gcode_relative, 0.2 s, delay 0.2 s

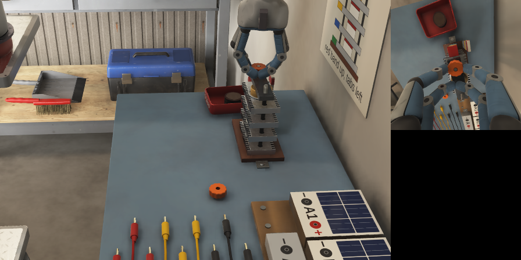R 825 -167 1002, 1 0 -100, 98 -18 1, 24, tips 18 -20 147, 18 20 147, -18 6 142, -18 -7 143. Camera 630 -1082 1455, 7 84 -54, 100 -7 1

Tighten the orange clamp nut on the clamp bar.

G91 G1 X-4.3 Y5.8 Z-0.1 A0.1 B-0.1 C-25.4 S9.5
M100 (index) 0.0 -1.1 -0.1
M100 (middle) 0.0 -0.8 -1.1
M100 (ring) 0.0 0.5 -0.1
